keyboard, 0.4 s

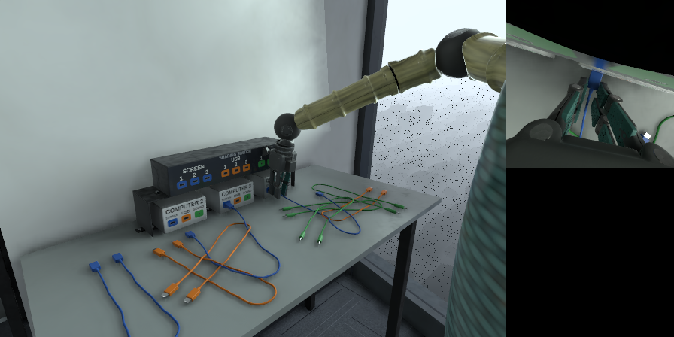R 80 393 991, -12 98 14, 76 0 65, 18. Camera 430, -1 30 95, 100 2 0

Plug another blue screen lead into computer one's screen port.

> d3 s1 z14
